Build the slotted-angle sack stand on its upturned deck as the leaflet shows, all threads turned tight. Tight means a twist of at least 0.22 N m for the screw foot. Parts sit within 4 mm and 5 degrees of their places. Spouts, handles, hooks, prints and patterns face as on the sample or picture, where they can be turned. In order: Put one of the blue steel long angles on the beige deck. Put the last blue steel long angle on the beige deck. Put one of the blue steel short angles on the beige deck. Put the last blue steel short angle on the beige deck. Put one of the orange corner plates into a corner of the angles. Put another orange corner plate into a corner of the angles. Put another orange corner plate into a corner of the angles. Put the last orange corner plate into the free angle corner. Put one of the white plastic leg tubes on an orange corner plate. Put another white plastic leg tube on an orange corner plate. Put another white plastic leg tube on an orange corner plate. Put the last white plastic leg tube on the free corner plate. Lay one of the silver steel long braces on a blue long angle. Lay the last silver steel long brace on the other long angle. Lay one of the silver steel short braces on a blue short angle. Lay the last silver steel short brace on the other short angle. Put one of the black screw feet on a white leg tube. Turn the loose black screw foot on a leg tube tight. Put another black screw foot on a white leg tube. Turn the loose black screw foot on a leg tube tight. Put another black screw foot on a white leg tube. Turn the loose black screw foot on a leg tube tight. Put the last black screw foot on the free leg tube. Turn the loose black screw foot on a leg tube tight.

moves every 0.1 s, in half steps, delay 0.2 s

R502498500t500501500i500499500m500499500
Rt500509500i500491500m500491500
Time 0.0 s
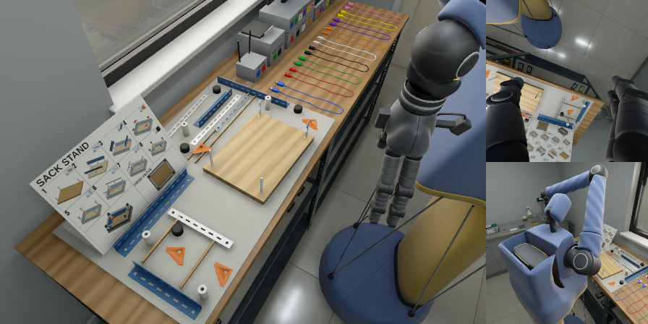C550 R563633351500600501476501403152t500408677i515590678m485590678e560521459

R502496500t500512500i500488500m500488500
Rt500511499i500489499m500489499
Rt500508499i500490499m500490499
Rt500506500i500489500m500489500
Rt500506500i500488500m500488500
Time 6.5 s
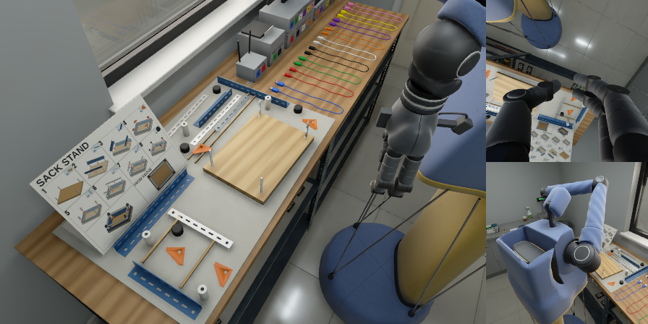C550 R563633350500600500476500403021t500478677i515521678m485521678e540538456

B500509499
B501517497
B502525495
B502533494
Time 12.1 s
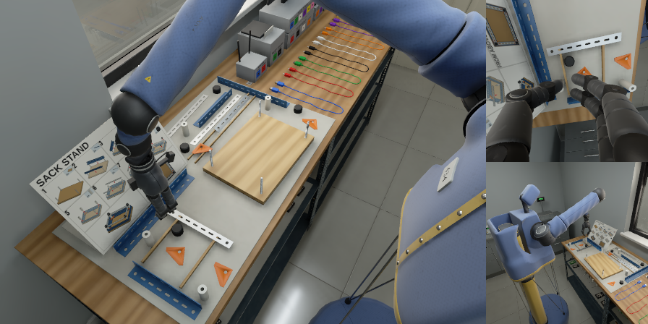C550 R436706384501600500571499429014t500481676i515517678m485517678e510561442

R448548575502480502500e489572519
R457540558502484502500e489562511
R468536538502488502500e491564512
R483528519502492502500e493554510
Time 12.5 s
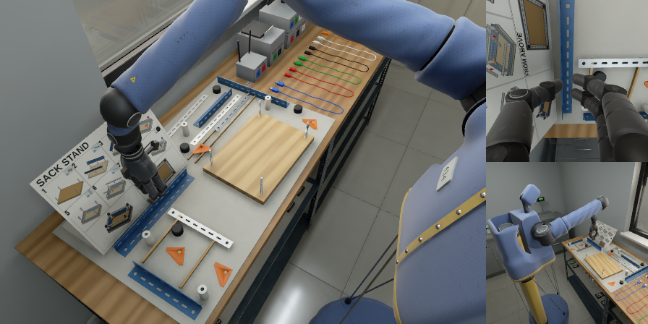C550 R423719403501600500582499442014t500481676i515517678m485517678e508577449

R496522506e494534502
R500510498e496516498
Re496508496
hold
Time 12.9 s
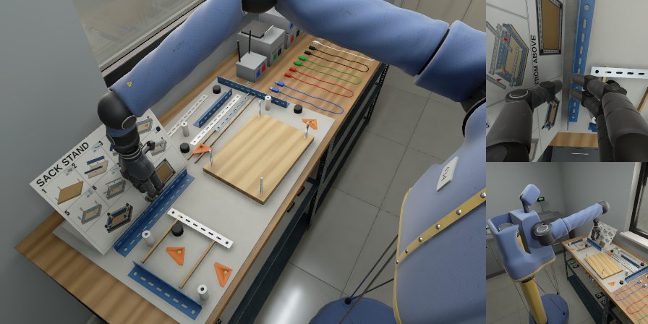C550 R419725408501600500585499447014t500481676i515517678m485517678e507587451

hold
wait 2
R500496496
R498496494
hold
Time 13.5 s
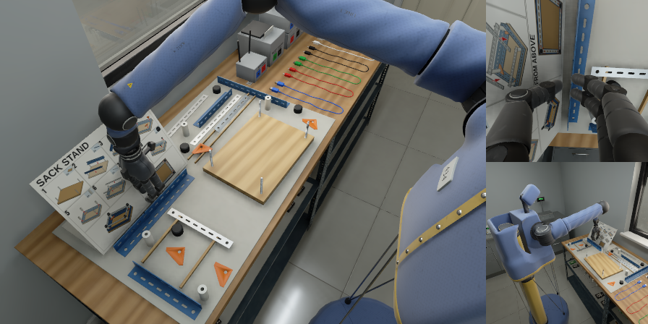C550 R419725407500600500584500446014t500481676i515517678m485517678e507587451

hold
hold
R505502490
R509510482
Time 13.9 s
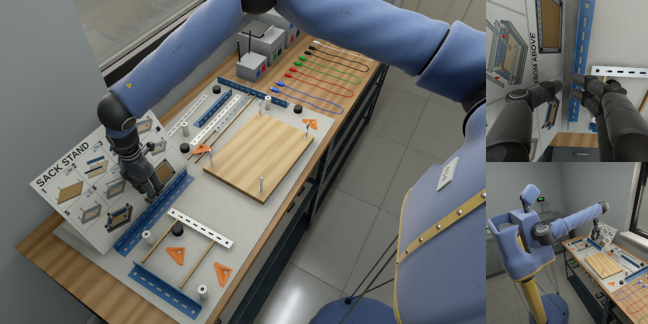C550 R419725407500600500584500446014t500481676i515517678m485517678e506587450

R509526482
R505540486
R502546492
R502544496t500503500i500496500m500496500
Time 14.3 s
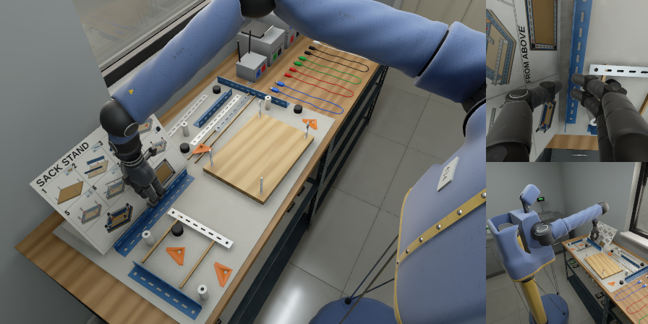C550 R420729404500600500584500446014t500481676i515517678m485517678e506589450

R502530498498500502500t500504500
R502518498t500504500i500495500m500495500
R502506500t500504500i500495500m500495500
Rt500504500i500499500m500499500
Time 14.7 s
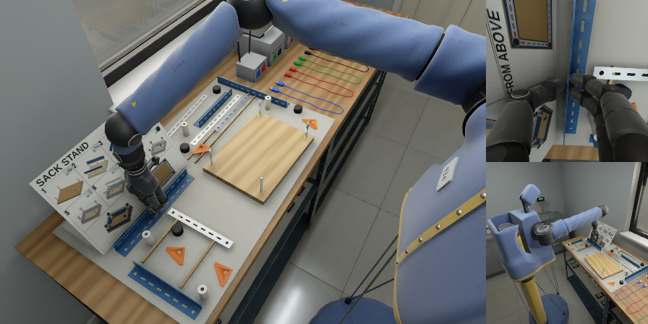C550 R420738404500600500584500446009t500484676i515515678m485515678e505596449

Rt500504500i500501500m500501500
Rt500504501
R500498498t500504498i500495498m500495498
Rt500514492i500486494m500486494
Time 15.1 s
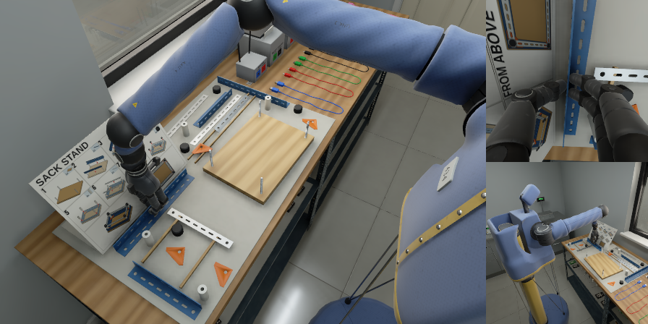C550 R420739404500600499584500446002t500489676i515513678m485513678e505597450

Rt500523486i500478490m500478490
Rt500526484i500477489m500477489
hold
hold
